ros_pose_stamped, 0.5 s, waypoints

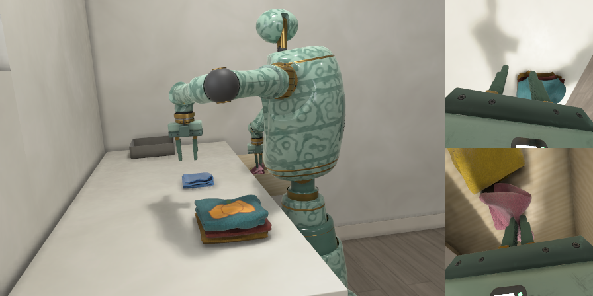R 247 -444 739, -2 -1 -100, -98 -21 2, 8. L 369 316 980, 0 0 -100, -97 -23 0, 41. Base. Camera -66 1510 1282, 25 -94 -22, -97 -24 -6
right_pose: {position: {x: 0.2474, y: -0.4444, z: 0.7388}, orientation: {x: 0.779, y: -0.627, z: -0.002, w: 0.011}}
right_gripper: {position: 0.0080}
left_pose: {position: {x: 0.3685, y: 0.3163, z: 0.9804}, orientation: {x: -0.784, y: 0.621, z: 0.001, w: 0.000}}
left_gripper: {position: 0.0411}
base: {forward: 0.0000, left: 0.0000, turn_left: 0.000}

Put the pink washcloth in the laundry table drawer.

right_pose: {position: {x: 0.2718, y: -0.4337, z: 0.8034}, orientation: {x: 0.829, y: -0.559, z: -0.005, w: 0.010}}
right_gripper: {position: 0.0044}
left_pose: {position: {x: 0.3686, y: 0.3164, z: 0.9803}, orientation: {x: -0.784, y: 0.621, z: 0.001, w: 0.000}}
base: {forward: -0.0001, left: 0.0000, turn_left: 0.000}
